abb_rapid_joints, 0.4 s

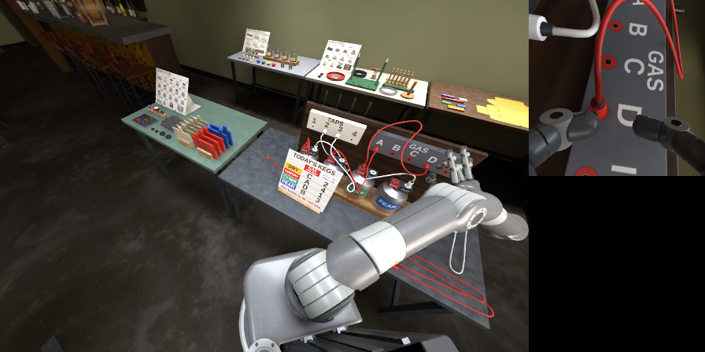R joints 74 73 -26 55 -25 -123 93, 381 -709 1077, 100 4 -3, 3 11 99, 29, tips 0 -27 158, 30 123 159, 0 25 160, -30 123 158. Torso joints 804. Base. Camera 15 141 1669, 62 -12 -77, -19 -98 0
MoveAbsJ [74.5,73.2,-26.2,54.9,-25.4,-123.0,93.0], vmax, fine, tool0;
g_MoveTo 28.7;
Set_thumb [0.0,-27.3,158.1];
Set_index [30.3,122.5,158.8];
Set_middle [0.0,24.6,159.8];
Set_ring [-30.3,123.3,158.3];
Set_torso [804.3];
Set_base [0.0,0.0,0.0];

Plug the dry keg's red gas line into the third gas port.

MoveAbsJ [75.1,68.3,-27.1,59.6,-24.5,-127.1,96.0], vmax, fine, tool0;
g_MoveTo 28.8;
Set_thumb [0.0,-27.2,158.2];
Set_index [30.3,124.5,156.8];
Set_middle [0.0,24.5,159.5];
Set_ring [-30.3,125.3,156.3];
